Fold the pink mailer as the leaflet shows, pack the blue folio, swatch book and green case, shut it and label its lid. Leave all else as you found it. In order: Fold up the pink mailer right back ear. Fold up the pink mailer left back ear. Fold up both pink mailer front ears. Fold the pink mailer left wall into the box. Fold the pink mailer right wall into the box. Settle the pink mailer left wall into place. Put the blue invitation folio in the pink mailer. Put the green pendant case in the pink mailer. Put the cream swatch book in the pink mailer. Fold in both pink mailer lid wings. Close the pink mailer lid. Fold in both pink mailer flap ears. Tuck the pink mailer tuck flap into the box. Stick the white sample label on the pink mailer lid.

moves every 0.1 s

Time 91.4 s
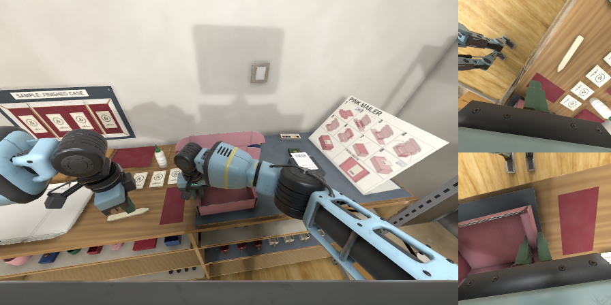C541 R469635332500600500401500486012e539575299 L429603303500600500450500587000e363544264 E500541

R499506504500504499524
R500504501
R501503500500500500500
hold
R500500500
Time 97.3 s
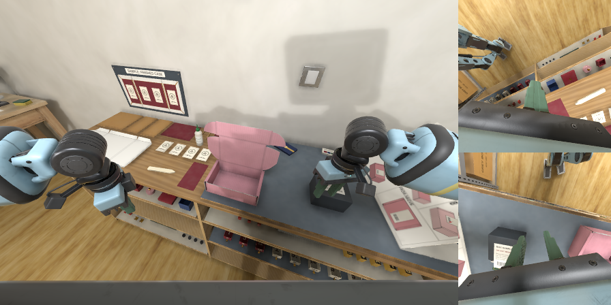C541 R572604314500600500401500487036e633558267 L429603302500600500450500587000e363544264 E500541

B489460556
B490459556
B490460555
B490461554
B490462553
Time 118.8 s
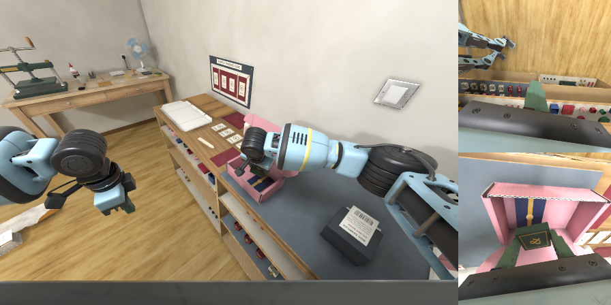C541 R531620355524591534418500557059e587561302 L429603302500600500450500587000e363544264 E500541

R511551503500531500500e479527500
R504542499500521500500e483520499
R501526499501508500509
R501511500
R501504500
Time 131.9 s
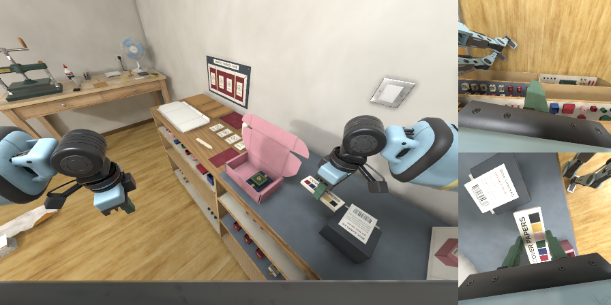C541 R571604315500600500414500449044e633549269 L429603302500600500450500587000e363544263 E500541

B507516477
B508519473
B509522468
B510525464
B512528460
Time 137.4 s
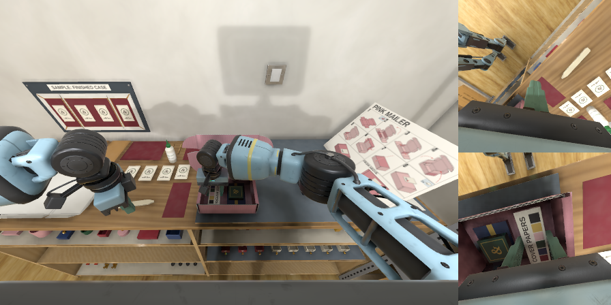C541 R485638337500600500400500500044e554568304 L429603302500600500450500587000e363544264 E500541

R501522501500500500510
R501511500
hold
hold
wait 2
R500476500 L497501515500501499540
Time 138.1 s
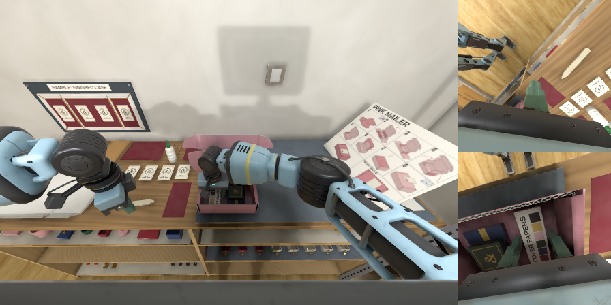C541 R485642337500600500400500500054e553571303 L429603303500600500450500587000e363544264 E500541

R501452500501498500500 L495502530501501498540
R506443500505490501500 L496503537503504495540
R513450496509482502500e532470507 L500504536504507492529
R528463490511477503500e549475504 L505504536505508489500
R541477484512474503497e562484497 L508504536505509489500
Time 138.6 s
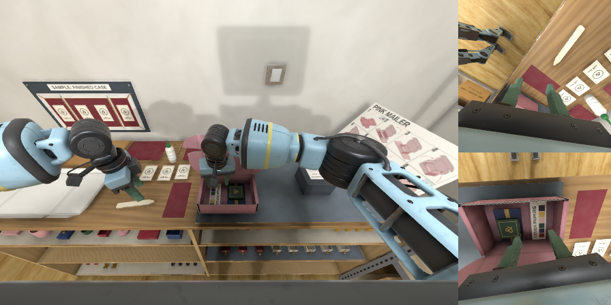C541 R491617335496599511403498477054e567557306 L429605320512599504458501591048e365546268 E500541

R549491482512473504500e569493489 L510504536505509489500
R550497482512474505497 L513504535505508489500
R551499486511474506500 L514504533504508489500
R551497493509474507497 L517502532504508488500
R551496503509473509500 L520501531504508488500
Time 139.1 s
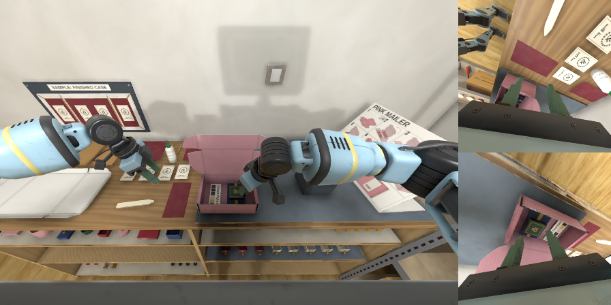C541 R517614327476594525425499433045e605556295 L435607339534594508474501596048e370550275 E500541

R550495512508474509497e558498456 L522503529503508489500e515507519
R545494516507476509500e543496462 L522505525503508490500e516507518
R539493518505478509497 L519506523502507490500
R532494521504479509500 L517506522501506490500
R523497527504479509497 L516505523501506490500
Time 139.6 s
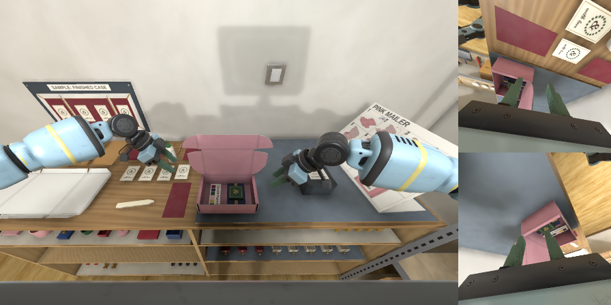C541 R538611334452585521457498410039e627555276 L445609351551586506486501599048e378555284 E500541

R515500532504479509500e493518504 L515506523501507491500
R504503535503479510497e481523517 L512506524501506491500
R494506537503479510500 L509505525501506491500
R490507532503482508497 L506506521501505492500
R494502517502490505500 L503501512501503496500
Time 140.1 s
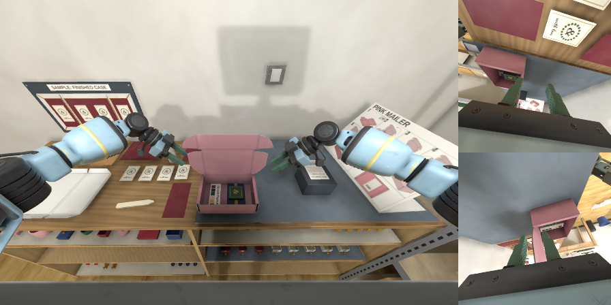C541 R542612353432573501497499400030e616565284 L452612365566575500499500600048e391562293 E500541

R499500504501497501497
R501500499
R500500499501501500497
R500501501
R500501501500500500500
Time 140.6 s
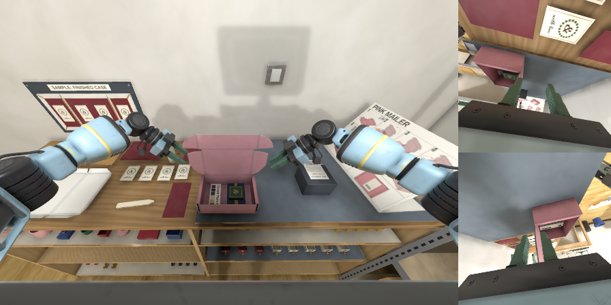C541 R541612354431572500500500400024e615566286 L452612366567574500500500600048e392563294 E500541

hold
hold
R488499499501500512500 L503500500500500498500
R475498499501500526500 L505500500500500495500
R469498500500500534500 L507501500500500495500
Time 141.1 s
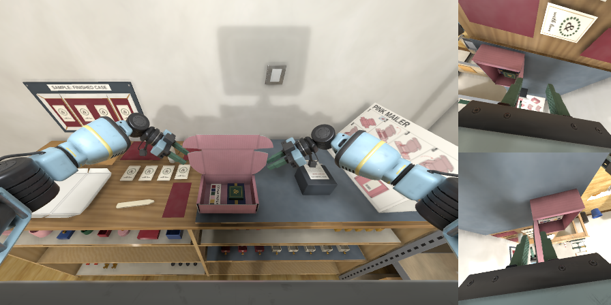C541 R536612354419559500500501400024e614572284 L454612366569572500500500600048e393564294 E500541

R469494501501500535500e482539495 L507500500500500495500
R469495500501500527500e480531498 L507500499500500495500
R470496500500500517497e481521501 L506500500501500495500
R474499499 L506500500501500495500
R481500500500500502496 L506501500500500495500
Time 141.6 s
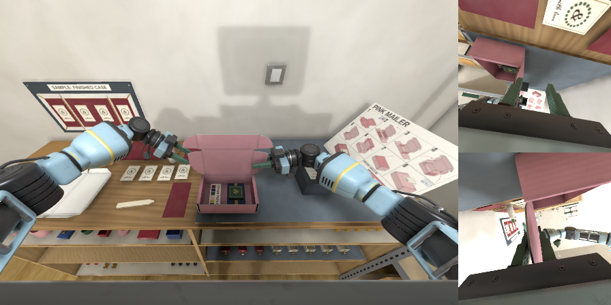C541 R520610354402521500500501400021e604587284 L457612366575566500500499600048e393567293 E500541

R489500500 L507500499500500495500
R496501500500500500482 L507500499500500495500
L506500500500500495500
L506501499500500495500
L507500496500500495500
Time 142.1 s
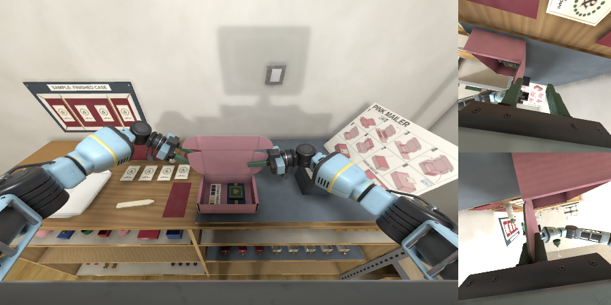C541 R517610354402521500500501400003e603587285 L460612366581558500500499600048e394570293 E500541

L507500492500500495500
L508500484500500493500e487506489
L509500478500500491500
L513501475500500488500
L517501478500501487500
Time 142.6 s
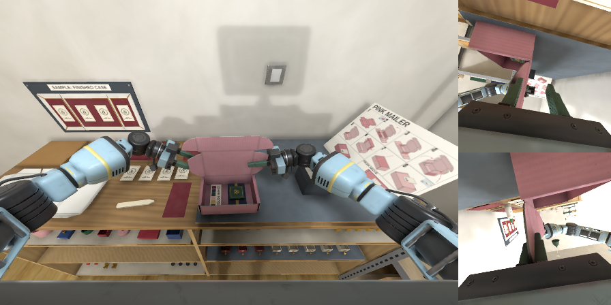C541 R517610354402521499501501400003e603587285 L465612357589546501500499600048e388575287 E500541

L521500482500501488500
L524500487500500490500
L525500493500500494500
L525500498e510503506
L523499503e511500509
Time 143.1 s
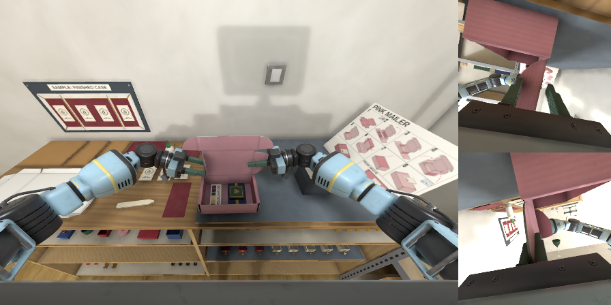C541 R518610354402521500501501400003e603587285 L475612352594533500500499600048e390582285 E500541

L518499505500500500482e511500508
L512500504e508501506
L507499503500500500465e505500504
L503501504e504500503
L502500505500500500490
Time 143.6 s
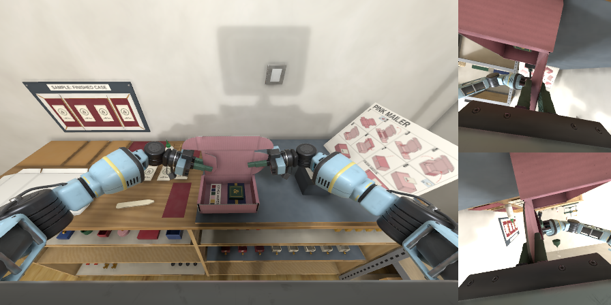C541 R517610354402521500500501400003e603587285 L482612354594533500500499600013e394582287 E500541

L501500504500500500493
hold
hold
hold
hold
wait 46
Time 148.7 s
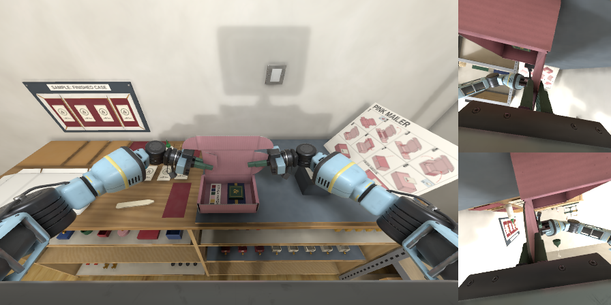C541 R517610354402521500500501400003e603587285 L482612354594533500501499600008e394582288 E500541

R500500499502500500515
R503500498504500500521
R513500499
R524500501502500497500
R533502501501500486500
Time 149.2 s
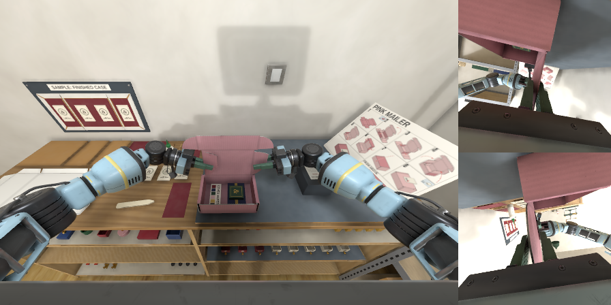C541 R524610354403525501501505400024e606587283 L482612354595533500500499600008e395582288 E500541

R537504500500501474500e526464500
R537505500500502467500e524455503
R535506501500502466500e516458504
R529504504500501473500e507469506
R520502508500501482510
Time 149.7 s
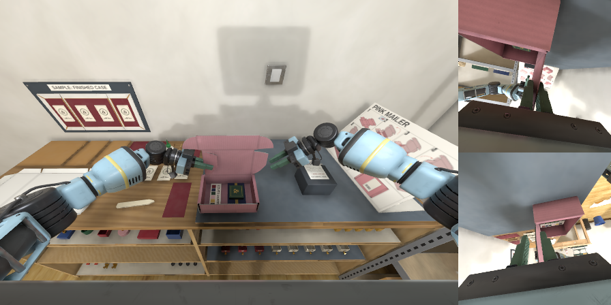C541 R542613355429571503501505400024e616568284 L482612355595533500500499600008e395582288 E500541

R509502516500500490500
R501499525500500497522
R494499525500500504500
R488499519500500508500
R482500509500499513500
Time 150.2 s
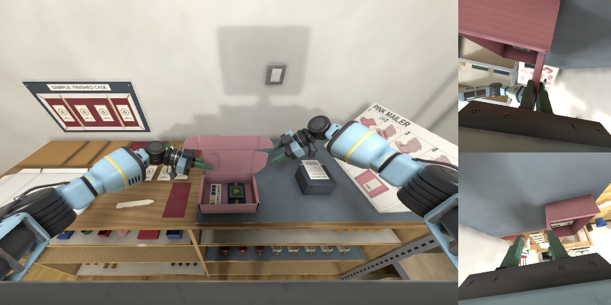C541 R541613365429570503501505400048e607567291 L482612355595533500500499600008e395582288 E500541

R479499500500499516500
R483501493500500514500
R489500488500500510500
R492500483500500508500e513508488
R491501477500499508500
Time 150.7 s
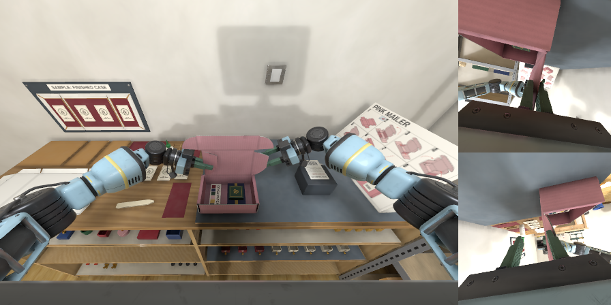C541 R533613360414552502500505400047e608575288 L482612354594533499501499600008e394582288 E500541

R487502476500499511500
R483502477500499513500
R480502482500499512500
R478502487500499509500
R476501493500499506500
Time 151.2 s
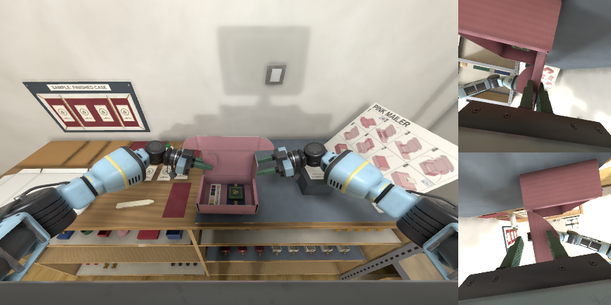C541 R525613351406535501500505400047e610583282 L482612354594533499502499600008e395582288 E500541

R475501498
R477500502e489500508
R481500504500500500482 L501500501
R488500504
R494500503500501500465
